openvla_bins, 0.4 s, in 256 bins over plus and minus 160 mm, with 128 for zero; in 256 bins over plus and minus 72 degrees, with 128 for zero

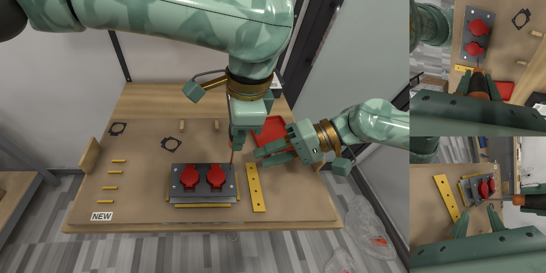R 141 51 450, -82 38 43, -57 -52 -64, 42. L 65 2 387, 0 64 77, -1 -77 64, 30. Base. Head 0 50. Camera 499, 0 -64 -77

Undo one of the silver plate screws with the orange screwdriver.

128 128 128 128 128 128 97 128 128 128 128 70 58 0 128 128 128 128 128
